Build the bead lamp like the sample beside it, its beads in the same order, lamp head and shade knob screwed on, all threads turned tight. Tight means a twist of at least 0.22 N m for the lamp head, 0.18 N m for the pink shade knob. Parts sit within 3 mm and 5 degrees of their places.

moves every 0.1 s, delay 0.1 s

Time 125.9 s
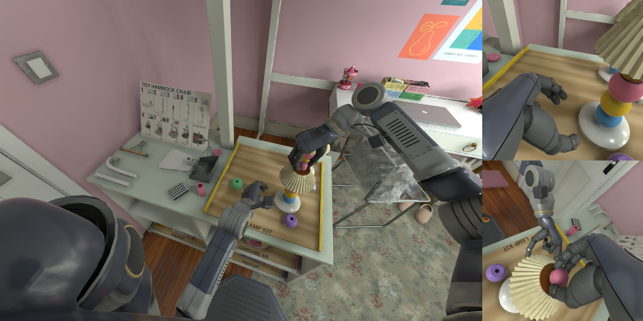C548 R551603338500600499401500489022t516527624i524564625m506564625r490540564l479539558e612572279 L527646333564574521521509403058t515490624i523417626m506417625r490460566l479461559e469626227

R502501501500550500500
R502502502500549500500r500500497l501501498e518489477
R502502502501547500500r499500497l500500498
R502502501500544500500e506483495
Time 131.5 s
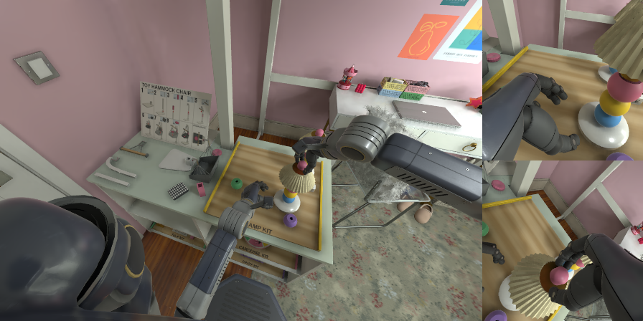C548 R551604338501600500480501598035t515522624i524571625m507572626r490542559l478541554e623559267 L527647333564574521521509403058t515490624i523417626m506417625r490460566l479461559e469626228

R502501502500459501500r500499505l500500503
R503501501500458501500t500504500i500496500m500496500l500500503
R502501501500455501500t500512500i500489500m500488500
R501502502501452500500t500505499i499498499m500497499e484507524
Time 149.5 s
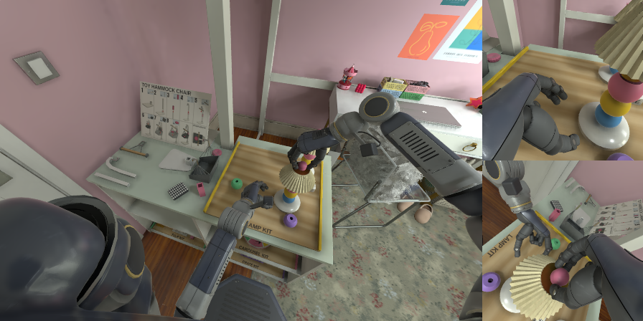C548 R551604338500600499400500509025t515527624i523566625m506567625r490540566l479539560e616571275 L527646333564574521521509403058t515490624i523417626m506417625r490460566l479461559e469626228

R502502501500497499500t500503499i500499499m500500499
R503502501500524499500t500509498i500498499m500500499r500500499l500500499e514498485
R503502501500544499500t501511498i499497499m500499499r500500497l501500497
R502502500500550500500t501507499e524493470
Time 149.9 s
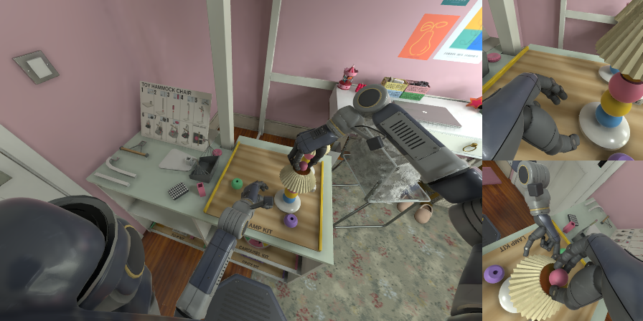C548 R551604338500600500400500501023t515526624i524564626m506565625r490540565l479539559e615570277 L527646333564574521521509403058t515490624i523417626m506417625r490460566l479461559e469626227

R501502501500549501500t502507499i499495499m500496499r500500497
R501502501500545501500t503508498i499494498m500495498r500500497l501500497
R501501501501541500500t503509498i499493498e508473491
R501501501501539500500t504511498m500495498r500500497e502463500
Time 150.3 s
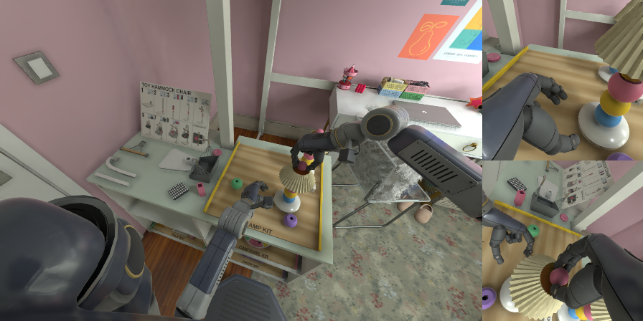C548 R551604338500600499426500568022t514528624i524564626m506565625r490540562l479539556e623567265 L527646333564574521521509403058t515490624i523417626m506417625r490460566l479461559e469626228

R502502501500539500500r500500497l500500498e496463508
R502502501500540500500
R501502501500542500500t503510497r500501498l500501498e482476526
R501502501500545500500
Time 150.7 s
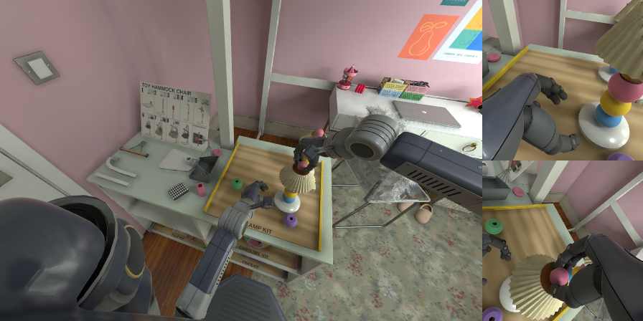C548 R551604338500600500478500598021t515528624i524564626m506565625r491540558l479539553e623555266 L527646333564574521521509403058t515490624i523417626m506417625r490460566l479461559e469626228

R501502501500549500500e465484542
R501502501499552500500r499501499l500501499
R501501501499547499500t502507499i499495499m500497499e457492541
R501501500500526499500t500502500i500499500m500499500r500499500l500500501
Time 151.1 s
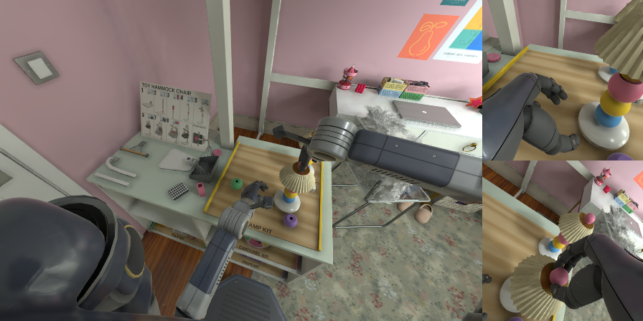C548 R551604338499600500549500587021t515528624i524564626m506564625r490541557l479540552e612549280 L527646333564574521521509403058t515490624i523417626m506417625r490460566l479461559e469626228

R501501500500501499500t500499500i500501500m500501500r501499501l500499501
R502502500499474500500t501498500i500503500m500502500e513498488
R502502500499455500500t501497500i500504500m500504500
R502502500500449500500t500495500i500507500m500505500r500500501e530504467
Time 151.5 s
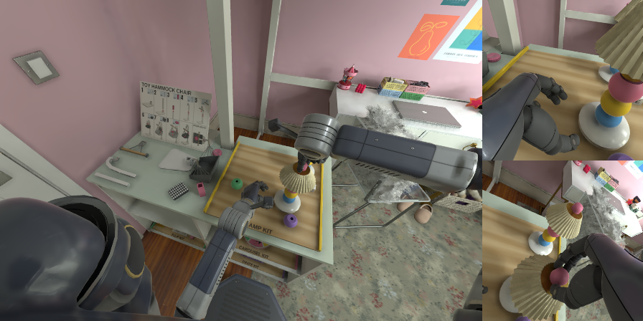C548 R551604338500600500553500585025t515526624i524566626m506566625r491540558l479540552e611549281 L527646333564574521521509403058t515490624i523417626m506417625r490460566l479461559e469626227

R501502501500449500500t500496500m500505500r499499502l500500503e524500469
R501501502500453500500i500503499m500503500r499501505
R502501502500458501500r499501504e510508484
R502502502500460501500r500500503l500500502
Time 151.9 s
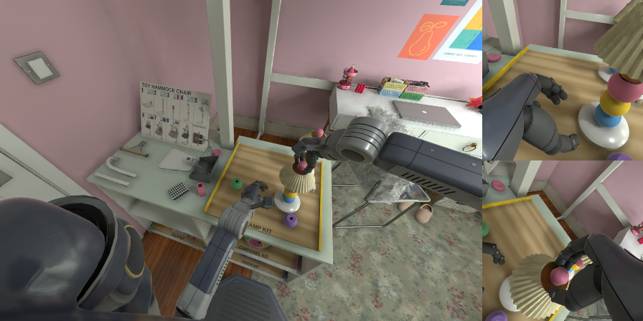C548 R551604338501600500489500599034t515522624i524572626m506571625r491540559l478540554e622552267 L527646333564574521521509403058t515490624i523417626m506417625r490460566l479461559e469626228

R502501502500461500500r500500502
R502501501500461500500t500501500m500499500r500500504l501499504
R501502501500458500500t500509500i500491500m500491500r500500503e490530515
R502502501500454500500t500511500i500489500m500489500
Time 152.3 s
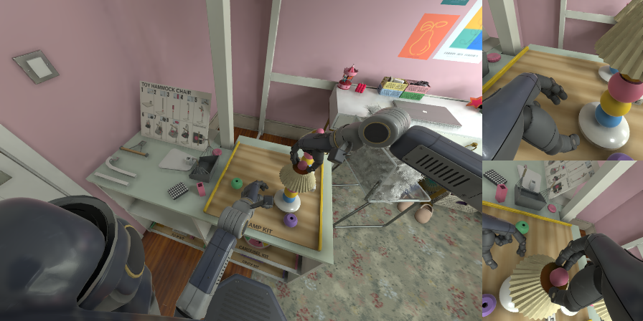C548 R551603338500600500429500570035t515522624i524572625m506572625r490540564l478539557e624561265 L527646333564574521521509403058t515490624i523417626m506417625r490460566l479461559e469626228

R502502502500451500500t500502500i500497500m500498500
R502502502500448500500t500504499i499501500m500499499r500500499l500501499
R501502501500457500500t500508497i499500499m500498498r500500497l500500498
R501502501500478500500t500511497i499497499m500496498l501500497
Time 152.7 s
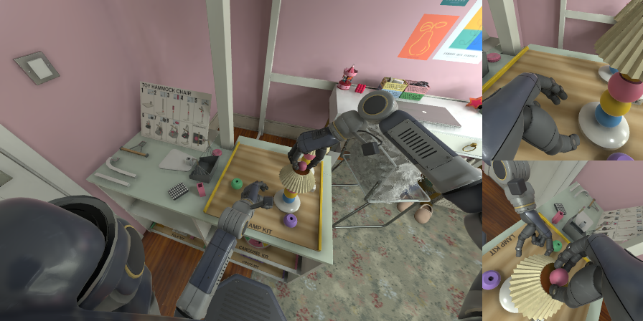C548 R551604338500600499400500503025t515527625i524566625m506566626r490540566l479539559e615570276 L527646333564574521521509403058t515490624i523417626m506417625r490460566l479461559e469626228

R502501501500505499500r500500497l501500497e503494498
R502501501500532499500t499511497i500496499m500494498r500500497
R502502501501546499500t499507499i500498500m500496499r500500497l500500498e526495469
R501501501501548500500r500500497l500500498
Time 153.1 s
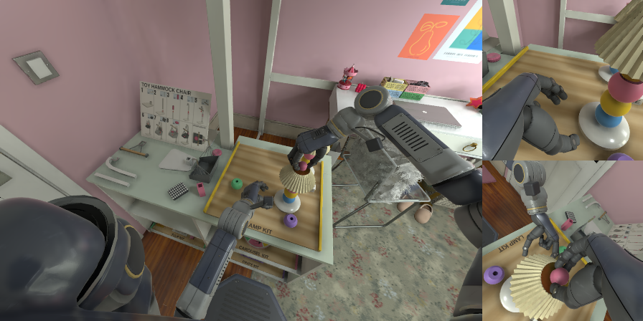C548 R551604338500600499400500507022t515528624i524565625m506566625r490540562l479539556e616570275 L527646333564574521521509403058t515490624i523417626m506417625r490460566l479461559e469626227

R501501502500547500500t501507499r500500497l500500498
R501502502500543501500l500501498e510475487
R502501502500540501500
R502501501500539500500t502508498r500501498l500501498e499461502
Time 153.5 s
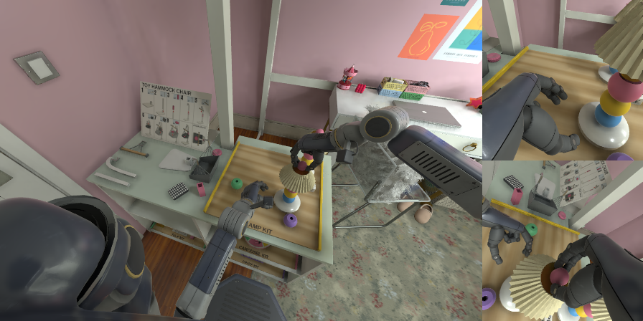C548 R551604338500600500428500570022t515528624i524565625m506566625r490540559l479539553e624564265 L527646333564574521521509403058t515490624i523417626m506417625r490460566l479461559e469626228

R501502501500540500500t502507498
R501502501500540501500l500501499
R502502501500543501500t502507498i499498499m500495498r499501499e481477526
R502502502500547500500t502508498i499497499l500501499
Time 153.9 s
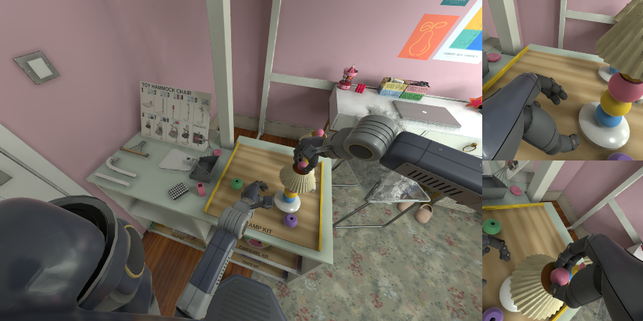C548 R551604338500600500480500598022t515529624i524565625m506566625r491541557l478541552e623552266 L527646333564574521521509403058t515490624i523417626m506417625r490460566l479461559e469626228

R502501502499550500500t502510498i499496499m499494498r499501499e462483543
R502501501499553500500t501509498r500502499
R502501501500544500500t501510497
R502501501500522500500
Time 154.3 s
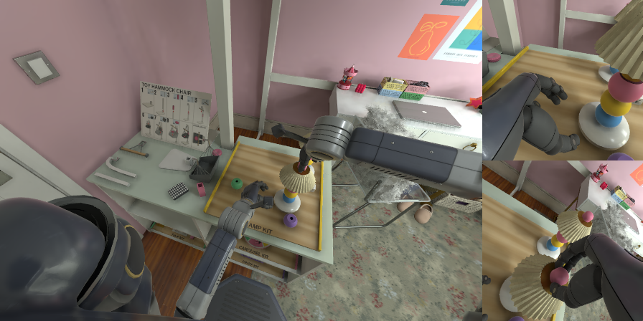C548 R551604338500600500553500585021t516529624i523565625m506565625r490542556l478542551e610546281 L527646333564574521521509403058t515490624i523417626m506417625r490460566l479461559e469626228

R502501500500506500500t501509498i500497499m500496499
Rt501507498i500498499m501497499
Rt501507499
Rt500504499i499499499m500498499
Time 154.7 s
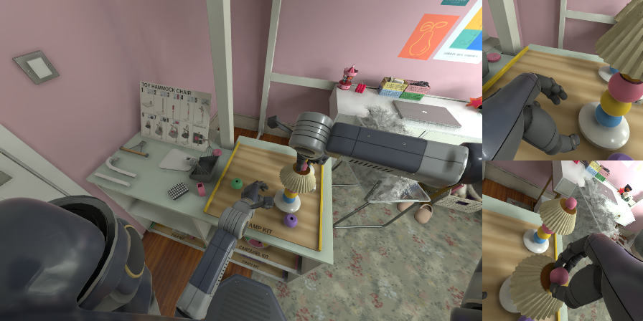C548 R551604338500600501568500573022t516529624i524565625m506565625r490543556l478542551e606547285 L527646333564574521521509403058t515490624i523417626m506417625r490460566l479461559e469626227

R502501501499499500500t500501500i500499500m499500500
R502502502499489500500t500499500i500501500m499501500e501494498
R503502502500468500500t500497500i500502501m500503500
R503502500500453501500t500497500i500504500m500504500e529500470
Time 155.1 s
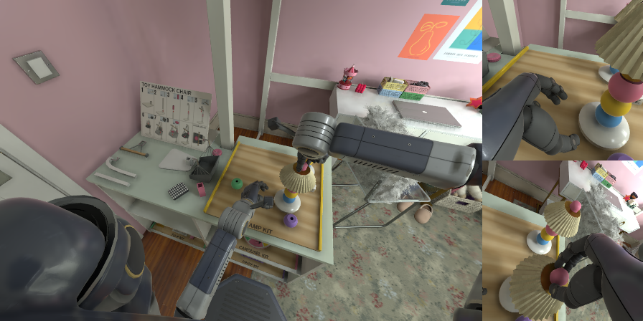C548 R551604338500600500557500582024t517527624i524566625m506566625r490543556l478542551e608546284 L527646333564574521521509403058t515490624i523417626m506417625r490460566l479461559e470626227

R503502500500449501500t499497500i500504500m500504500
R502501501500450501500t499497500i500503500m500503500r500499501l500500501e523503470
R500501501500455501500i500502500m500502500r500497503l500499503
R500501501500459500500i500502500r500498506l501497504e509509487
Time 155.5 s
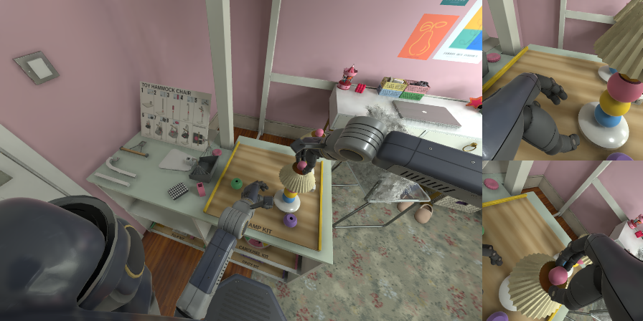C548 R551604338500600499486501599032t516523624i524570625m506571625r490543556l478541551e621549269 L527646333564574521521509403058t515490624i523417626m506417625r490460566l479461559e469626228

R501502502500461501500r500500505l501498505 L506503502
R502501502500462501500r500500503l500499503 L513505503
R502501501501461500500t499502500i500499500m501499500r500499505l500500505 L518507504
R502502501501458500500t499511500i500491500m501490500e489536516 L524510506
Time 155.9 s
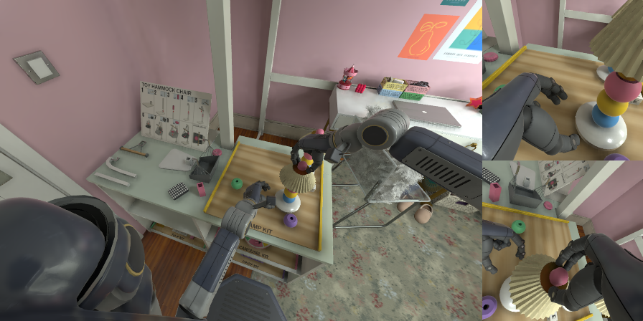C548 R551604338500600499433500574034t516522624i524572625m506571625r490541562l478539556e625557264 L530647334564574521521509403058t515490624i523417626m506417625r490460566l479461559e470626229

R502502502500454500500i500489500m500489500 L531512507
R502503502500450500500t500503499i500499500m500499499 L532513507
R502502501500447500500t500506498i499500499m500499498r500501499l501500499 L527513506
R502502501500459500500t500511497i499498499m500497498r500500497l501500497 L520513504
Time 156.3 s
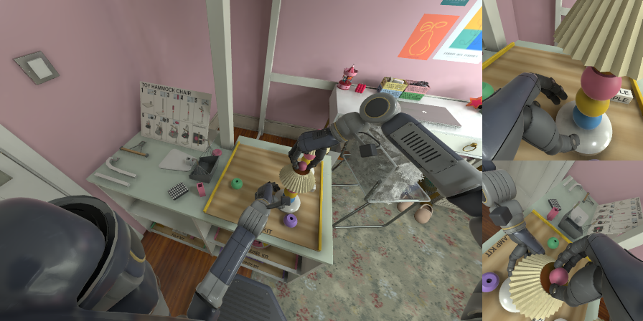C548 R551604338500600500401500511024t516527625i524566625m506566625r490540566l478539560e618570273 L541652336564574520521509403058t515490624i523417626m506417625r490460566l479461559e474628234

R501501501500482499500t500511497i499496499 L513513503
R501501501500508499500m500495499r500500497l501500497e505493496 L508512501
R502502501500533499500t499511497i500496499r500500497l501501497 L504510500
R502501501501547500500t499509498i500497500m500496499 L502508500
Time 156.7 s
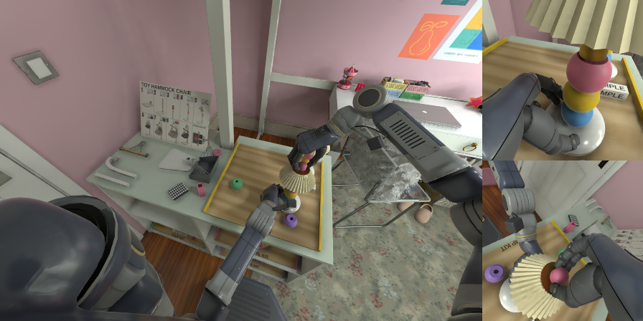C548 R551604338500600499400500492022t516529624i523566625m506566625r490540563l479539557e613569278 L546657336564574520521509403058t515490624i523417626m506417625r490460566l479461559e479627234

R502501501501549500500r500500497l500500498e521490473 L502509500
R502501502500546500500r500500497l500500498 L501510500t498501500
R502502502500543501500t501509498l500500498e511475486 Lt497502500
R502502502500540501500 Lt496503500m498502500
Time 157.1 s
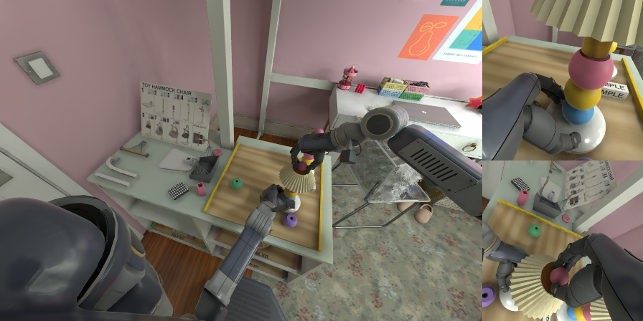C548 R551604338501600500424501565022t514529624i524565625m507566625r491540559l479540553e623567267 L545657337565573521520510403057t518488624i523417626m508415625r490460566l479461559e478627235

R502501502500539501500i499497499m500495498r500501498l500501499e499464503 Lt495503500
R502501503500540500500 Lt494504500m497502500
R502502502500540500500t501508498l500501499e487470519
R502502502500543501500t501507498i499498499m499496499r499501499l500501499 Lt493504500m497502501
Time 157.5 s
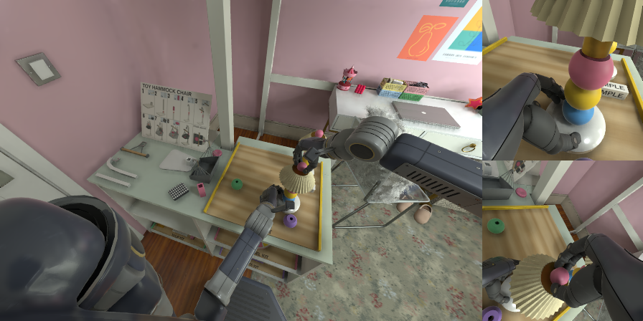C548 R551605338500600500475500597022t514529624i524565625m507566625r491541557l479541552e624556266 L546658337565573521520510403057t518488624i523417626m508416625r490460566l479461559e478627235

R503501502499547501500r499502499e471481536
R503501502499550500500 Lt492504500m497503501
R502501502500553500500e456489545 L502510501t492504500
R502501502500542500500 L502510501498500502500t492505500
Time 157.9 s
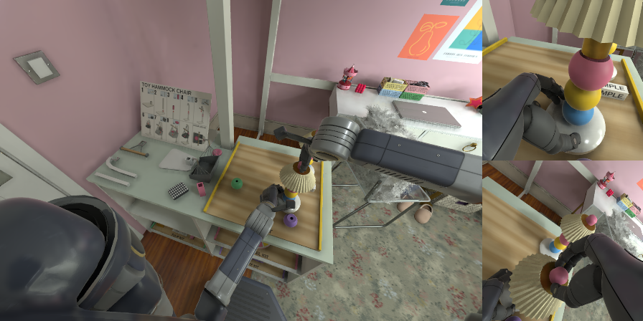C548 R551604338500600500545500589022t515529624i523566625m506565625r490542556l478542551e614548278 L546657337565573521521510403057t517489625i523417626m507416626r490460566l479461559e478627235

R502501502500520500500t501510498i500496499 Lt491504499m497502500
Rt502511497i500495499m500496498
Lt491504499
Ri499496499m500497499
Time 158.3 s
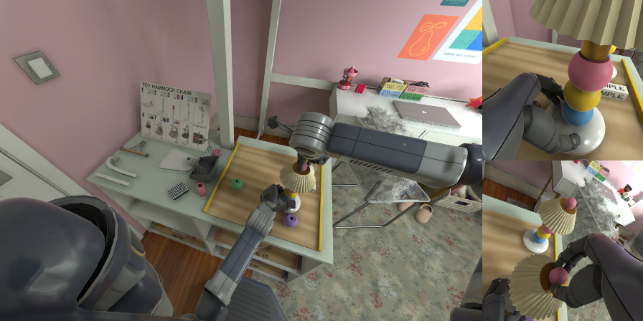C548 R551604338500600501568500573022t514528624i524565625m506565625r490542556l478542551e606548285 L546657337565573521521510403057t516489624i523417626m506417625r490460566l479461559e479627235

Rt501506499i499498500m500499500 Lt491505499m498502500
R501501502499499500500t499500500i499500500m500500501
Rt500498500i500502500m500502500
R501502501t500497500i500503500m500503500 Lt490505499
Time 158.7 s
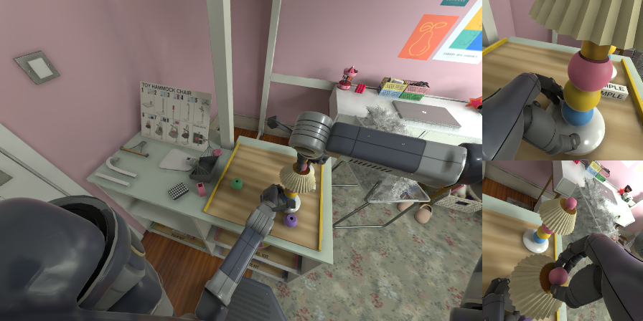C548 R551604338500600500568500574023t514527625i523566625m506565625r490542556l478542551e606548285 L546657337565573521521510403057t516489624i523417626m506417625r490460566l479461559e479627235

R500502501500491501500t500497500i500504500m500505500
R500502501500473501500t500497500e513496487 Lm499502500
R501503501500461500500t501506500i500495500m500495500r500498510l501497509
R501503500500457500500i500496500m500495500e524502474
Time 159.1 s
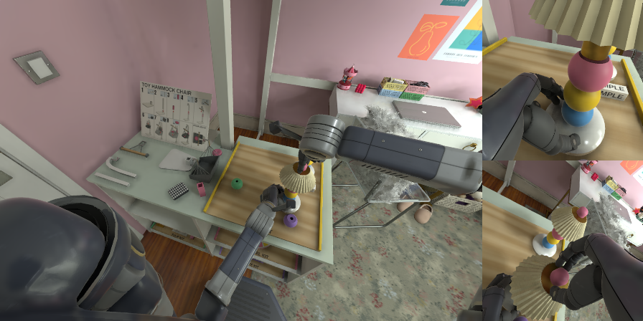C548 R551604338500600500546500589031t514524624i523570625m506570625r490542556l478541551e610547282 L546657337565573521521510403058t516489624i523417626m506417625r490460566l479461559e479627235

R501502500499456501500i500495500m500495500 Lt489505499
R501502501499456501500t501500500i500495500m501500500
R501502502500467501500t501512496i499494498m500493497r500500499l500501499e511507485
R501501501501485500500t502526491i499489496m500487494r500500497l501500497
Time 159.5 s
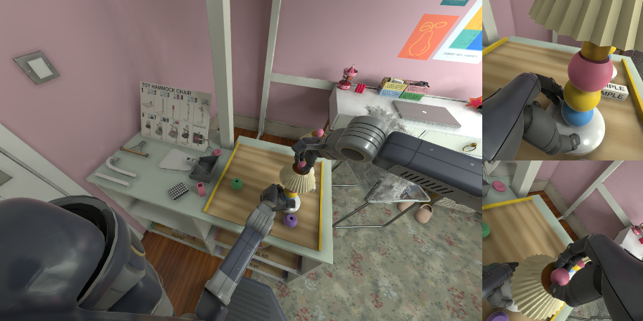C548 R550604338500600499483500599023t516528625i524564626m506567626r490540566l479538560e622552269 L546657337565573521521509403058t516489624i523417626m506417625r490460566l479461559e478627235

Rt502531487i498488495m499484493
Rt500524491i499491497m500487495r500500497l501500497 Lt488505499
R502501502500509500500r500500497l501500497
R502501502500527500500m500486495 Lm499501501
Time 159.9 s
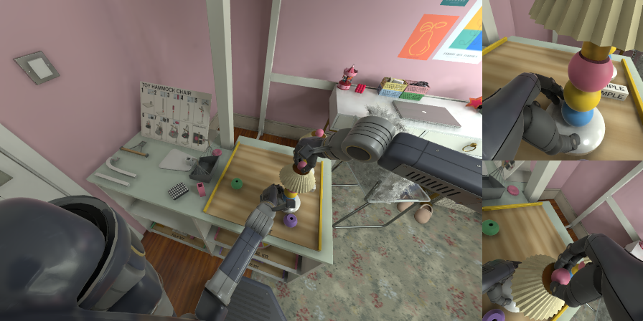C548 R550604338500600500478500598019t516530624i524563625m506566625r490540562l479539557e623553266 L546657337565573521521509403058t516489624i523417626m506417625r490460566l479461559e478627235

R502501502499540500500r500500497l500500498e476482531
R502501502500543500500l500500498
R502501502500543500500e465487537
R503501501500544500500m499485494r500501497l500501498 Lt487506499
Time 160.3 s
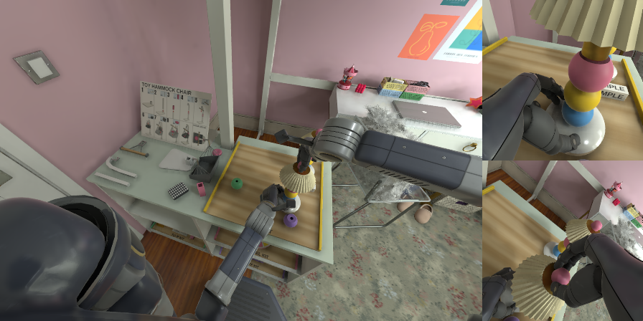C548 R550604338500600500535500594019t515530624i524563625m507566626r490540559l479539554e616548276 L546657337565573521521509403058t516490624i523417626m506417625r490460566l479461559e479627235

R503501500500534500500t500512497i499496499m499492497r500500499l500500499
Rt499500500i500499500m500499500r500500501l500500501
Rt500498500i500501500m500501500 Lt487505498
R502501500499501500500t500498500i500503500m500503500
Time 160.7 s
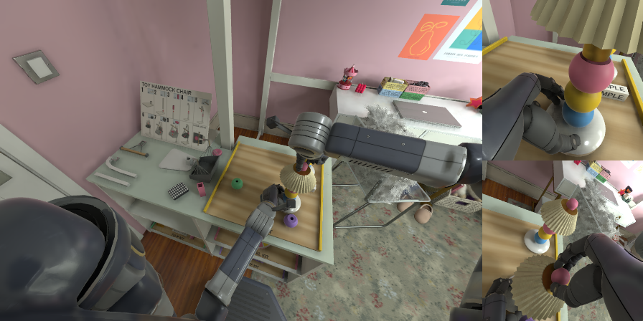C548 R551604338500600501568499574022t515529624i524564625m507567626r490540559l479539553e606547285 L546656336565573521521509403058t516490625i523417626m506418625r490460566l479461559e479627234

R502502501499489500500t500497500i500504500m500504500e501493498 Lm499500500
R501503502499467501500t500494500i499505500m500505500r500500502l500500502 Lm499500500
R502503501499452501500t500505500i499501500m500493499r500500507l500500506e529502471
R502502500500448501500t500505500i499501500m500493499r500500506 Lt487505498
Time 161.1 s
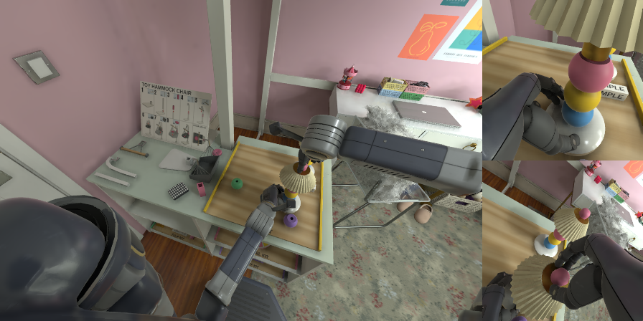C548 R551604338500600499541500591031t515525624i524569625m507572626r490540561l478539555e611547281 L546657337565573521521509403058t515490624i523417626m506417625r490460566l479461559e479627235

R502501501501460501500i500501500e519505476
R501501502501481501500t500505499i500498500m500497499
R500502502t501518494i499492498m499491496r500500498l501500498
R500502502500499500500t503531487i498485496m499485493r500500497
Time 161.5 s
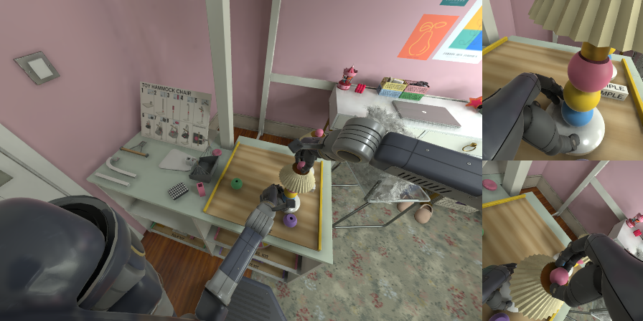C548 R550604338500600500496500600024t516528625i524568625m506566626r490540566l478539560e621550270 L545657337565573521521509403058t515489624i523417626m506416625r490460566l479461559e478627235

R501502502500507500500t503534485i498486496m499483493l501500497 Lt487506499
R501501502500522501500i499487496m500483493r500500497l501500497
R501501502500532500500r500500497
R501501503500535500500m500482492l501500498e470486532
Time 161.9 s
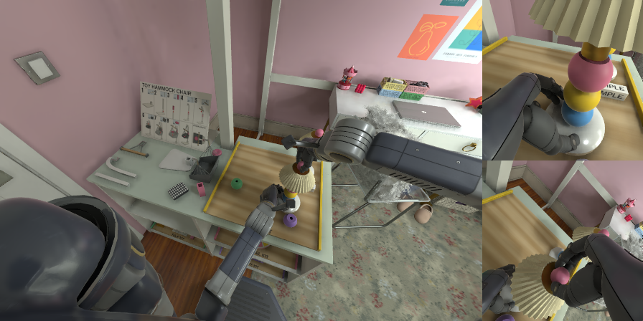C548 R550604338500600500517500599019t515531624i524565624m506566625r490540562l479539556e619549273 L545657337565573521521509403058t515489624i523417626m506417625r490460566l479461559e478627235

R501501502500535500500r500500497l500500498
R502501502500535500500
R502501502500528500500t506532486r500501497l500500498
R502501501500514500500 Lt486506498
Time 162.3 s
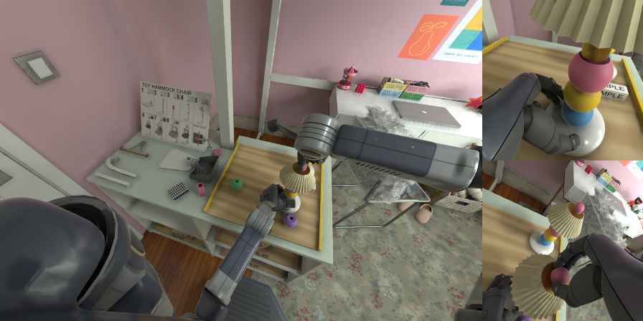C548 R550604338500600500563500578019t513531624i524564624m507567625r491540559l479539554e608547283 L546657337565573521521509403058t515490624i523417626m506417625r490460566l479461559e479627235

hold
Rr499501498l500501499
hold
Rt507533485r499501499l500501499
hold
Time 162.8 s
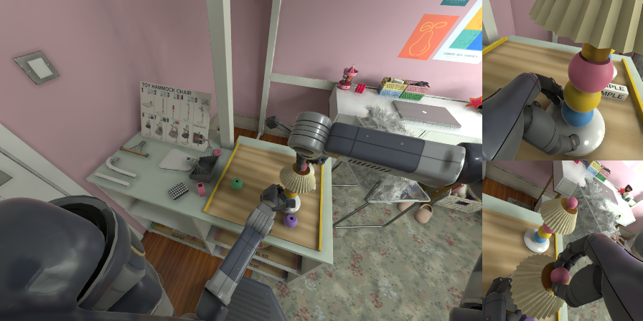C548 R550604338500600500568500573019t514531624i524564624m507567625r490541557l479540552e606547286 L546657337565573521521509403058t515490624i523417626m506417625r490460566l479461559e479627235

R502501502
Rt507533485i497487496r500502499l500501499
Lt487506499
Lm500500501
